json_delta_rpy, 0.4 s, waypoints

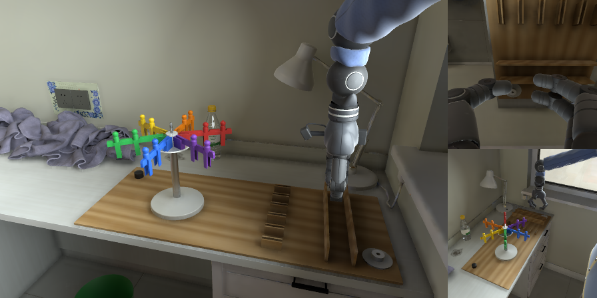R 622 -702 162, 1 -5 -100, 100 -7 1, 32, tips 0 -28 159, 15 26 160, -15 26 160. Base. Camera -56 -615 558, 88 24 -41, 25 -97 -1

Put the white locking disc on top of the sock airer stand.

{"arm": {"position": {"x": -37.0, "y": -110.9, "z": -114.5}, "rotation": {"roll": -3.0, "pitch": -1.4, "yaw": -10.2}, "thumb": {"thumb_x": 0.0, "thumb_y": -0.2, "thumb_z": -0.2}, "index": {"index_x": 0.0, "index_y": 0.3, "index_z": 0.1}, "middle": {"middle_x": 0.0, "middle_y": 0.3, "middle_z": -0.1}}}
